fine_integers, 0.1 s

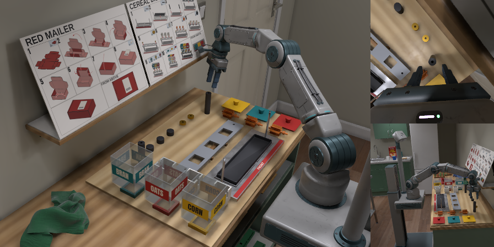R 672 -294 169, 10 15 -98, 80 -59 -1, 50. Base. Camera -115 1111 967, 46 -71 -54, -82 -57 4
67236,-29402,16862,-27177,-13709,-2396,5003,0,0,0

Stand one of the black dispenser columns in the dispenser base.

67743,-29430,15447,-27281,-13625,-2505,5003,-22,0,0
